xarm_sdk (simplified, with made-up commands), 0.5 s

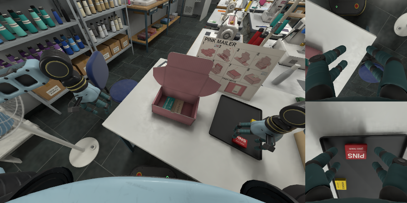R 293 -414 858, -1 0 -100, 51 86 0, 73, tips 19 -45 131, 19 44 131, -19 44 131, -19 -44 131. L 361 242 951, 0 -17 -98, 0 98 -17, 40, tips 19 28 131, 19 -28 131, -19 -27 131, -19 28 131. Base. Head 3 53. Camera 126 4 1331, 60 3 -80, 6 -100 0
right.set_servo_cartesian([293.3, -414.3, 858.4, -179.8, -0.4, 149.1])
right.set_gripper_position(554)
right.move_thumb(18.6, -44.6, 131.0)
right.move_index(18.6, 44.4, 131.1)
right.move_middle(-18.6, 44.4, 131.1)
right.move_ring(-18.6, -44.2, 131.2)
left.set_servo_cartesian([361.3, 241.8, 950.9, -169.9, 0.0, 179.9])
left.set_gripper_position(301)
left.move_thumb(18.5, 27.9, 130.8)
left.move_index(18.6, -27.9, 131.1)
left.move_middle(-18.6, -27.5, 131.2)
left.move_ring(-18.6, 27.9, 131.1)
base.move(0.0, 0.0, 0.0)
head.move(3.2, 52.9)

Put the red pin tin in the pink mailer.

right.set_servo_cartesian([296.9, -414.9, 817.8, -179.9, -0.1, 149.0])
right.set_gripper_position(569)
right.move_thumb(18.6, -45.1, 130.9)
right.move_index(18.6, 45.3, 131.0)
right.move_middle(-18.6, 45.3, 131.0)
right.move_ring(-18.6, -45.1, 131.1)
left.set_servo_cartesian([361.4, 241.8, 950.8, -169.9, 0.1, 179.8])
left.set_gripper_position(305)
left.move_thumb(18.5, 28.1, 130.9)
left.move_index(18.6, -28.2, 131.2)
left.move_middle(-18.6, -27.9, 131.2)
left.move_ring(-18.6, 27.6, 131.2)
head.move(3.2, 52.8)
